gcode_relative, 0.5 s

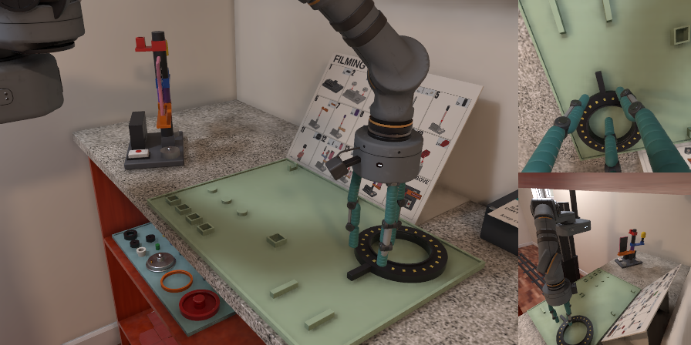R 537 -375 936, 0 1 -100, -50 87 0, 58. Camera -2 -810 1386, 52 74 -43, 82 -57 -1

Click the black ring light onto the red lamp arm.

G91 G1 X0.3 Y0.7 Z-13.4
